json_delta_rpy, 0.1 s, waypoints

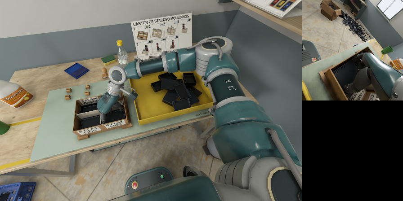R 424 89 68, 1 -1 -100, -45 89 -1, 54, tips 14 1 125, 23 96 125, 6 44 74, -10 40 66, -22 39 60. Base. Camera 123 -21 578, 55 -15 -83, -26 -97 0

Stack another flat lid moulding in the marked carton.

{"arm": {"position": {"x": -1.2, "y": -0.7, "z": -25.8}, "rotation": {"roll": 0.1, "pitch": -0.1, "yaw": 0.0}, "grip": 0.64, "thumb": {"thumb_x": -0.4, "thumb_y": -3.9, "thumb_z": -1.0}, "index": {"index_x": 1.0, "index_y": 5.5, "index_z": -0.8}, "middle": {"middle_x": 0.0, "middle_y": 0.0, "middle_z": -0.3}, "ring": {"ring_x": 0.0, "ring_y": 0.0, "ring_z": -0.5}, "little": {"little_x": 0.3, "little_y": 0.0, "little_z": -1.5}}, "base": {"forward": 0.1, "left": 0.1, "turn_left": 0.0}}
